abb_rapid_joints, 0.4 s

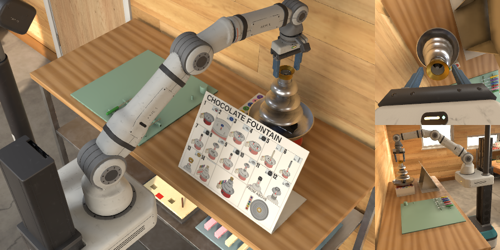R joints 12 47 49 0 84 -84, 737 -138 326, 1 0 -100, -95 31 -1, 72. Torso joints 532. Base. Camera -453 -906 1384, 50 53 -68, 71 -71 -3
MoveAbsJ [11.7,46.5,49.3,0.3,83.6,-83.8], vmax, fine, tool0;
g_MoveTo 72.4;
Set_torso [531.6];
Set_base [0.0,0.0,0.0];

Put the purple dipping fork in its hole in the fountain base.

MoveAbsJ [10.2,43.4,50.8,0.4,85.9,-83.0], vmax, fine, tool0;
